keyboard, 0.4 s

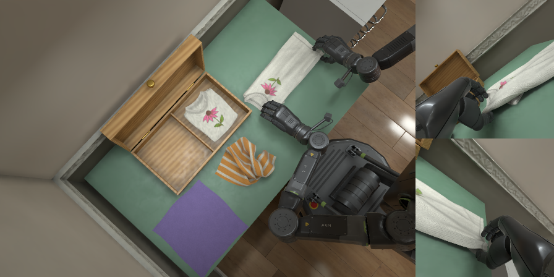R 436 1307 537, -21 94 27, -59 -34 73, 33, tips 15 23 124, 21 71 125, 4 71 125, -13 70 122, -28 69 110. L 242 1307 311, -43 82 38, 61 58 -54, 32, tips 15 -24 124, 21 -71 125, 4 -69 125, -13 -68 122, -28 -71 109. Base. Camera 2115, 0 99 15, 100 0 0

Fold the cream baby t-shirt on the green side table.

R> d1 r3 s1 k1 x1 thumb 0 2 0 index 0 -1 0 little 0 1 0 L> d2 r4 s2 z2 thumb 0 -1 0 index 0 1 0 ring 0 -1 0 little 1 -2 -1
